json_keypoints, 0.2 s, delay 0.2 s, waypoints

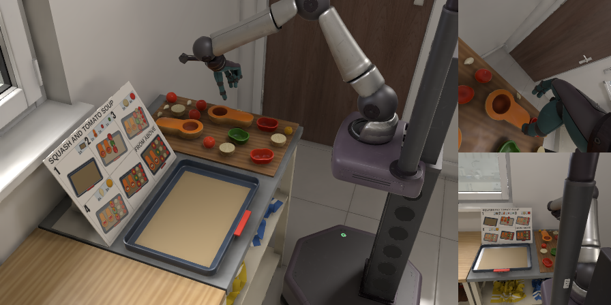R 559 -73 145, -26 0 -97, 1 -100 0, 69, tips 15 5 124, 24 89 126, 6 89 125, -10 40 66, -21 39 60. Base. Camera 33 1331 1080, 27 -73 -63, -93 -36 1
{"arm": {"points": [590.6, -73.0, 261.3, 559.0, -28.3, 145.6, 559.9, -117.2, 145.3], "thumb": [15.0, 4.8, 124.3], "index": [23.8, 88.5, 125.7], "middle": [6.5, 89.0, 125.4], "ring": [-9.8, 40.1, 66.3], "little": [-21.0, 38.6, 59.7]}, "base": [0.0, 0.0, 0.000]}

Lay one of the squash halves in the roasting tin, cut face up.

{"arm": {"points": [590.7, -72.1, 217.1, 559.1, -27.7, 101.2, 561.2, -117.3, 101.0], "thumb": [15.2, 4.3, 124.3], "index": [23.8, 88.3, 125.7], "middle": [6.3, 88.5, 125.4], "ring": [-10.0, 40.0, 65.4], "little": [-20.7, 38.6, 59.6]}, "base": [-0.1, -0.5, 0.000]}
